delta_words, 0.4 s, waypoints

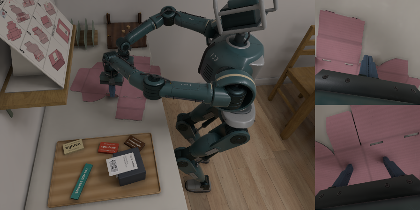R -145 939 1087, 0 100 0, 100 0 -6, 84. L -184 887 861, -2 98 -18, -100 -1 7, 0. Base. Camera 953, 4 74 67, 100 -6 0

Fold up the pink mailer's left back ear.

R right 1 down 16 tipaway 0 close 1 L right 7 down 33 away 73 tipaway 8 cw 1 tipleft 6 open 5 B500500500
